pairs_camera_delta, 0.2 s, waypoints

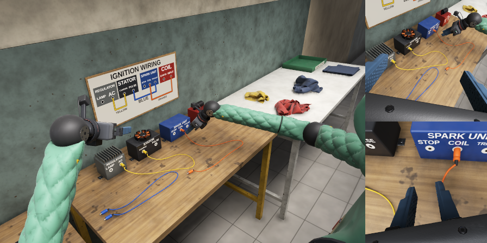R 36 49 1427, -55 55 63, 43 -46 78, 29. L -233 22 817, 21 -2 98, 98 8 -20, 110. Camera 830, -6 -88 -47

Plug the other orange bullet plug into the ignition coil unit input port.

R: position x=+7 y=+16 z=-37 rotation rx=-1.1 ry=-8.3 rz=-4.5 | L: position x=+0 y=+0 z=+0 rotation rx=+0.0 ry=+0.0 rz=+0.1
